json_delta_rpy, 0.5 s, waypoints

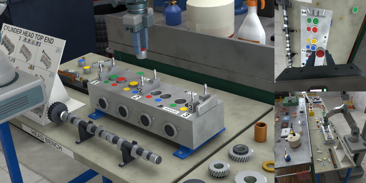R 439 -303 240, 0 0 -100, 98 22 0, 32. Base. Camera -470 -1262 712, 61 67 -43, 71 -70 -9

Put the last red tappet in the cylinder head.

{"arm": {"position": {"x": -35.6, "y": -87.0, "z": -53.2}, "rotation": {"roll": -0.3, "pitch": 0.0, "yaw": -12.1}, "grip": 0.24}}
